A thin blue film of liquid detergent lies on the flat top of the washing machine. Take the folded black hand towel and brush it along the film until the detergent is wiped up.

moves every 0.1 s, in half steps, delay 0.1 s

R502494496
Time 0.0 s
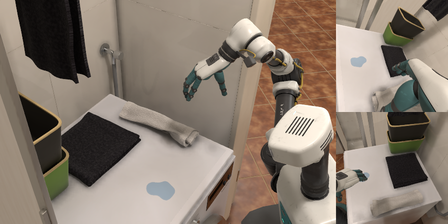C541 R535687489499600500402499481096t515488623i521606624m504606625r487607622l472604602e610692526

R487494498498504499500
R465494498493510496500
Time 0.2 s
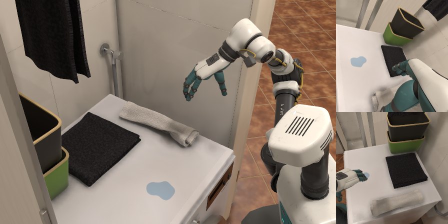C541 R535687489499600500402499481096t515488623i521606624m504606625r487607622l472604602e610692526

R440496499489516495500
R423500501488522494500
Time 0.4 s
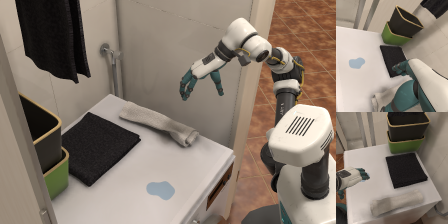C541 R531687489501600497401500485096t515488623i521606624m504606625r487607622l472604602e610690525

R415504504488524496500
R410508506490524497500
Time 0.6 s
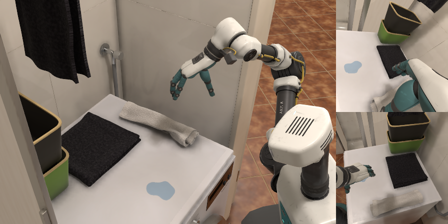C541 R523688490503600493400502493096t515488623i521606624m504606625r487607622l472604602e608684523

R409512508493524496500
R408516509495524497500
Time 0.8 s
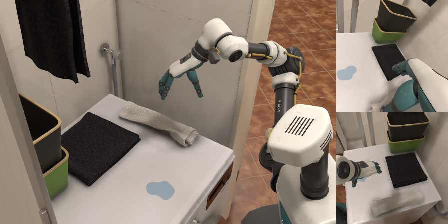C541 R514689490504599489400504500096t515488623i521606624m504606625r487607622l472604602e605679521

R409522512497524501500
R409528512499522502500
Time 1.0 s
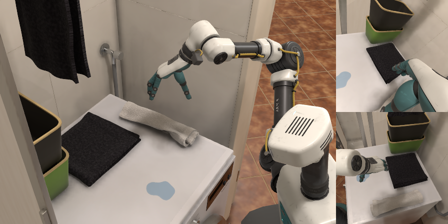C541 R505691492504599487400505508096t515488623i521606624m504606625r487607622l472604602e601672518

R408532514502520501500
R408536514504520502500
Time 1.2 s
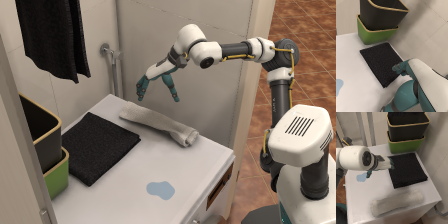C541 R495694493503599487401505516096t515488623i521606624m504606625r487607622l472604602e596668516

R410542513505518503500
R411550511505516503500
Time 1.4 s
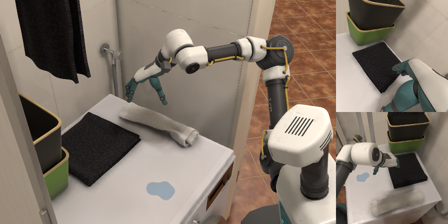C541 R486698495503599488403505522096t515488623i521606624m504606625r487607622l472604602e590663512

R414556510507514504500
R415560509507512504500
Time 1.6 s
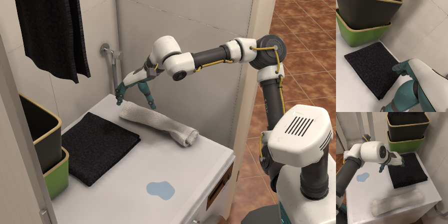C541 R477704496502599490404505527096t515488623i521606624m504606625r487607622l472604602e583661509

R420566507508510502500
R424572504508508502500
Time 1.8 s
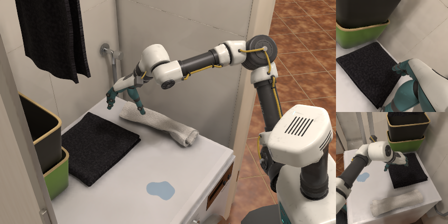C541 R468710497501600492405503531096t515488623i521606624m504606625r487607622l472604602e575659506

R430578501509504505500
R436582499509502505500
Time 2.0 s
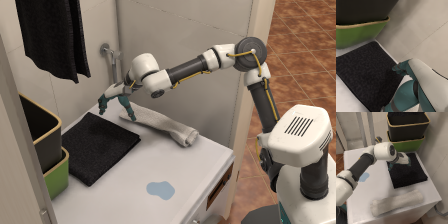C541 R461718498501600495406503533096t515488623i521606624m504606625r487607622l472604602e567659502

R444586496508500502500
R452592493506498501500
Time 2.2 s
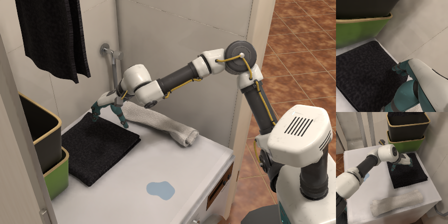C541 R454727498500600498406501533096t515488623i521606624m504606625r487607622l472604602e560660500

R466586492
R481572493
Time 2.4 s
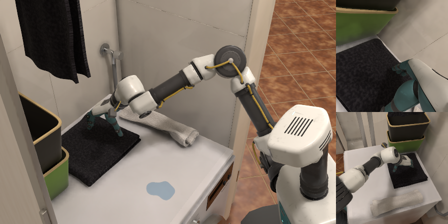C541 R449736497501600500405501532096t515488623i521606624m504606625r487607622l472604602e553663497

R494544495
R502518496
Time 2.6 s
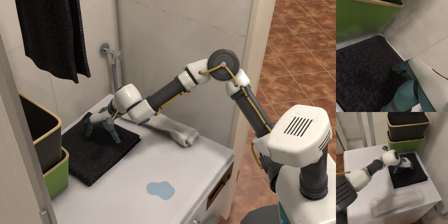C541 R448743497500600500405500532096t515488623i521606624m504606625r487607622l472604602e549666498

R504500497
R504496497500498500500
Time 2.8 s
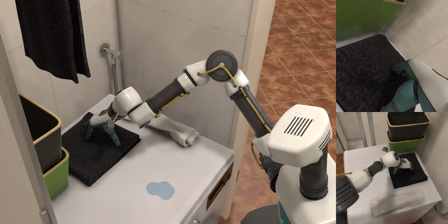C541 R447745497500600500405500532096t515488623i521606624m504606625r487607622l472604602e548667498

hold
hold
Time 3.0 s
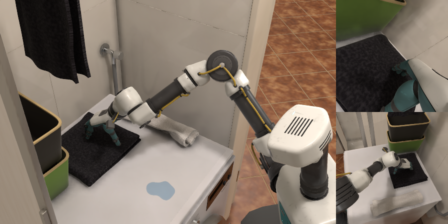C541 R448745497500600500405500531096t515488623i521606624m504606625r487607622l472604602e548667498

R503498499
R503502499
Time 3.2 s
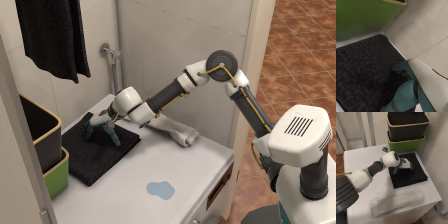C541 R447745497500600500405500531096t515488623i521606624m504606625r487607622l472604602e548667498

R503506499
R503508499
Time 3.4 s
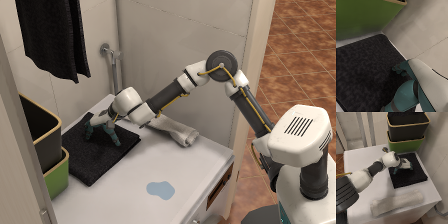C541 R447745497500600500405500531096t515488623i521606624m504606625r487607622l472604602e548667498

R504508497
R504508497
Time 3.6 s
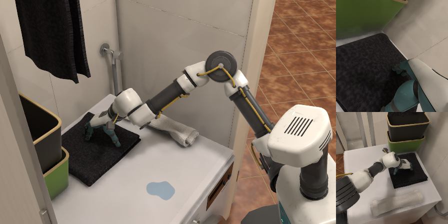C541 R447747497500600500405500531096t515488623i521606624m504606625r487607622l472604602e547668499

R504510497
R503510499
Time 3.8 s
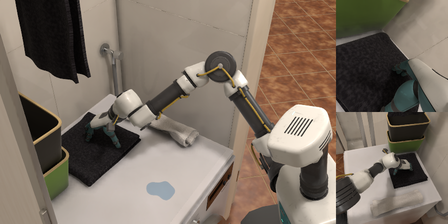C541 R447748497500600500405500531096t515488623i521606624m504606625r487607622l472604602e547668499

R503508499
R503508499
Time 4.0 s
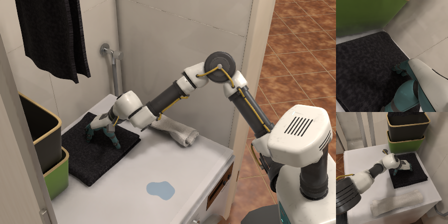C541 R447749497500600500405500531096t515488623i521606624m504606625r487607622l472604602e547669499

R503510499
R503512499
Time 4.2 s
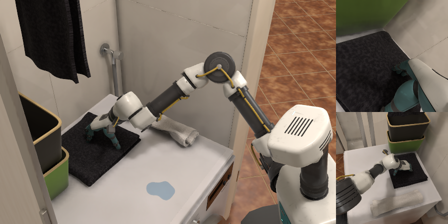C541 R447750497500600500405500531096t515488623i521606624m504606625r487607622l472604602e547670500

R503514499
R503516499
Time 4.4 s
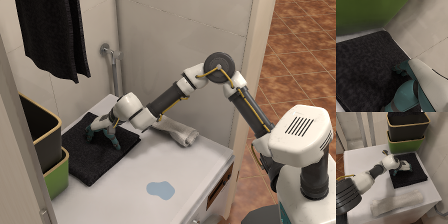C541 R447751497499600500405499531096t515487623i521606624m504606625r487607622l472604602e546670500

R503520499
R504522500
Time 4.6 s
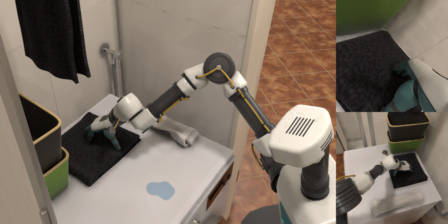C541 R447751497499600500405499531096t515487623i521605624m504606625r487607622l472604602e546671500

R504526500
R503498499499500497500t501502501m500501501
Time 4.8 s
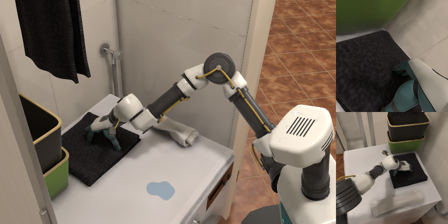C541 R447751497498600501405498531096t515486623i521605624m504606625r487607622l472604602e546671500

Rm500502501
Rt501502501i500501500
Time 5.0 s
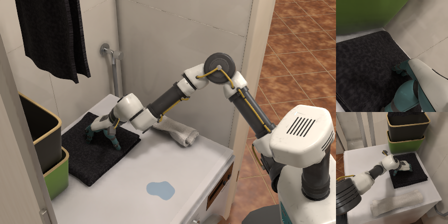C541 R447750497499600500405499531096t515487623i521606624m504606625r487607622l472604602e546671500

hold
Rt500503501
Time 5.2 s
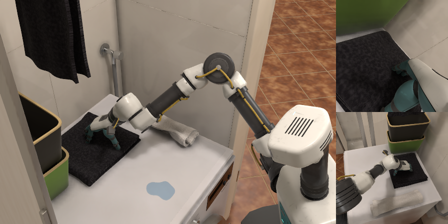C541 R447751497499600500405499531096t515487623i521605624m504606626r487607622l472604602e546670500

hold
R505504498t500507502i500495501m500496500r500495500l500497502
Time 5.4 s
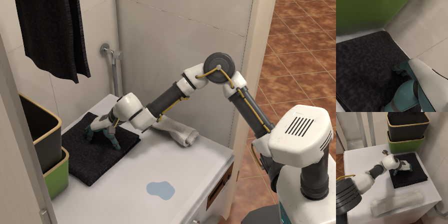C541 R447750497499600500405499531096t515487623i521605624m504606626r487607622l472604602e546670500

Rt500506502
Rt500505501i500495501r500495500l500497502
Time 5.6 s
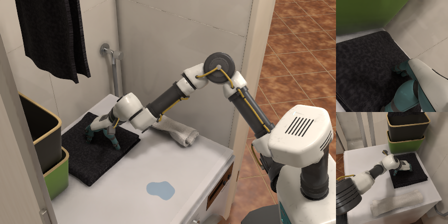C541 R447750497499600500405499531096t515489623i521602625m504605625r488604622l472603603e546670500

R505506498t500507501i500498500m500495500r500495500l500496502
Rm500495500r500495500
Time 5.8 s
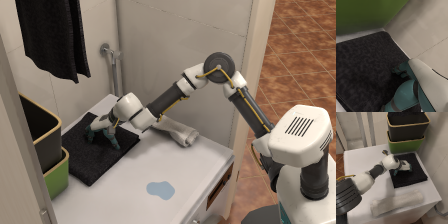C541 R447750497499600500405499531096t515490623i521599626m504603625r488601622l472601604e546670500

Ri500500499m500495500r500495500l500497501
Ri500501499m500494500r500495500
